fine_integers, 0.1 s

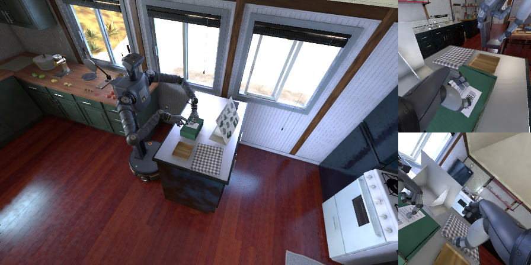R 538 -128 220, 52 7 -85, 84 17 52, 62, tips 15 8 124, 24 85 125, 6 85 125, -10 40 66, -22 40 59. L 554 35 103, -31 -45 -84, -71 69 -11, 26, tips 15 -26 125, 24 -67 125, 6 -68 126, -9 -40 66, -21 -39 60. Base. Camera 918 -1187 1327, -15 67 -73, 96 26 4
53809,-12798,22034,17295,20908,5606,6225,1490,786,12421,2351,8499,12506,598,8522,12542,-966,3998,6601,-2174,3951,5914,55386,3453,10286,9870,-24407,4277,2616,1505,-2627,12456,2390,-6717,12543,578,-6767,12553,-948,-4047,6606,-2140,-3898,5953,0,0,0

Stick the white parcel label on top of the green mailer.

53815,-12792,22039,17293,20901,5612,6206,1496,874,12419,2348,8471,12504,594,8480,12540,-970,4001,6566,-2156,3941,5866,55029,3531,8848,9862,-24389,4279,2620,1512,-2596,12493,2387,-6715,12545,572,-6781,12550,-948,-4042,6606,-2134,-3900,6006,3,0,-3
